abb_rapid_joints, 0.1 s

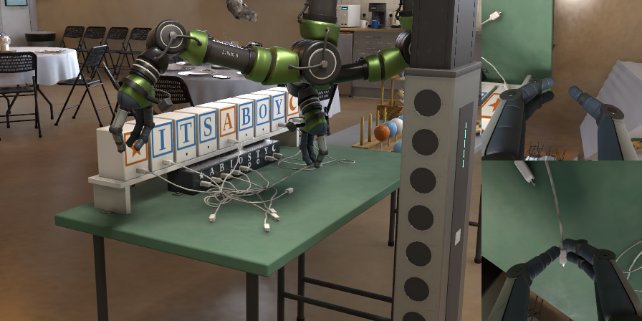R joints -34 -14 95 34 -101 65, 244 -42 865, -1 -6 -100, 87 -49 2, 6, tips 0 -11 145, 12 10 146, -12 14 146. L joints 51 1 105 -16 -67 -134, 380 590 1022, 26 0 -97, 0 100 -1, 21, tips 0 19 146, 12 -19 146, -12 -19 146. Torso joints 813. Base. Camera -579 1659 1328, 52 -82 -24, -85 -53 -1
T_ROB_R: MoveAbsJ [-34.4,-14.2,94.9,33.8,-100.8,65.5], vmax, fine, tool0;
T_ROB_R: g_MoveTo 5.5;
T_ROB_R: Set_thumb [0.0,-10.7,144.6];
T_ROB_R: Set_index [11.5,10.2,146.3];
T_ROB_R: Set_middle [-11.5,13.6,146.2];
T_ROB_L: MoveAbsJ [51.1,1.0,105.1,-15.5,-66.9,-134.3], vmax, fine, tool0;
T_ROB_L: g_MoveTo 21.2;
T_ROB_L: Set_thumb [0.0,19.5,145.5];
T_ROB_L: Set_index [11.5,-18.7,146.4];
T_ROB_L: Set_middle [-11.5,-19.0,146.3];
Set_torso [812.7];
Set_base [0.0,0.0,0.0];

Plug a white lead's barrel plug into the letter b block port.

T_ROB_R: MoveAbsJ [-25.1,-14.6,96.4,21.2,-109.3,43.8], vmax, fine, tool0;
T_ROB_R: g_MoveTo 0.0;
T_ROB_R: Set_thumb [0.0,3.8,138.0];
T_ROB_R: Set_index [11.5,-1.6,141.6];
T_ROB_R: Set_middle [-11.5,2.6,141.6];
T_ROB_L: MoveAbsJ [51.1,0.9,105.2,-15.6,-66.9,-134.3], vmax, fine, tool0;
T_ROB_L: Set_thumb [0.0,20.1,145.6];
T_ROB_L: Set_index [11.5,-19.4,146.8];
T_ROB_L: Set_middle [-11.5,-19.1,146.8];
